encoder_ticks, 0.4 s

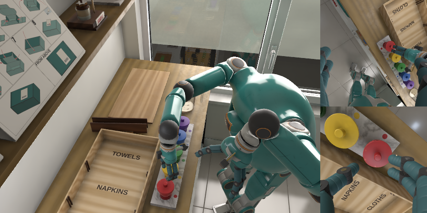R joints 115 9 -60 51 83 -100 -32, 521 132 167, 5 2 -100, -13 99 2, 45, tips 0 -32 146, 12 31 147, -12 30 147. L joints 124 93 -56 88 -68 111 -29, 439 367 440, 34 -17 -92, 40 -86 31, 126, tips 0 75 145, 12 -74 147, -12 -74 147. Torso joints 445. Base. Camera 722 814 1170, -19 -71 -67, -96 29 -3
3351,2155,1361,2630,2996,910,1679,45,0,-32,146,12,31,147,-12,30,147,3462,3111,1409,3045,1272,3314,1714,126,0,75,145,12,-74,147,-12,-74,147,445,0,0,2048

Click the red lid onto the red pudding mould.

3378,2196,1369,2688,3038,875,1714,47,0,-33,146,12,32,147,-12,31,147,3459,3111,1407,3046,1272,3312,1713,126,0,75,145,12,-74,147,-12,-74,147,446,0,0,2048
